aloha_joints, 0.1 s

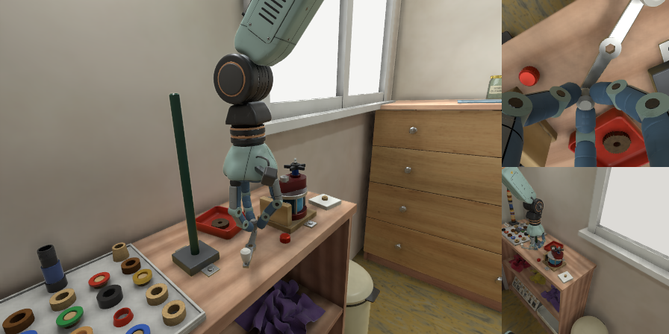R joints 7 28 103 2 39 -19, 463 -65 60, -1 0 -100, 98 18 -1, 10, tips 0 -13 146, 11 6 146, -11 7 146. Torso joints 194. Base. Camera 302 323 289, 37 -89 -28, -93 -37 -5
[0.130, 0.487, 1.800, 0.030, 0.683, -0.327, 0.07, 0.000, -0.013, 0.146, 0.011, 0.006, 0.146, -0.011, 0.007, 0.146, 0.194, 0.000, 0.000, 0.000]

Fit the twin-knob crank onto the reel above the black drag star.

[0.162, 0.434, 1.782, 0.034, 0.754, -0.448, 0.00, 0.000, 0.000, 0.139, -0.006, -0.003, 0.135, 0.006, -0.004, 0.135, 0.194, 0.000, 0.000, 0.000]
